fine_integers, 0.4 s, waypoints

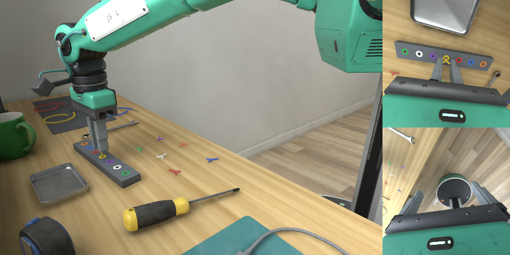R 577 26 309, 0 0 -100, 0 -100 0, 110. L 700 412 48, 1 0 -100, 79 -61 0, 17. Camera 417 891 286, 16 -91 -37, -99 -16 -4
57703,2562,30904,31395,-5,-34,11000,70043,41151,4753,28208,13783,101,1665

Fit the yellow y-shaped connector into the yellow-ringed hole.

57702,2552,30905,31406,-8,-19,11000,70003,41129,4417,28210,13780,104,1378
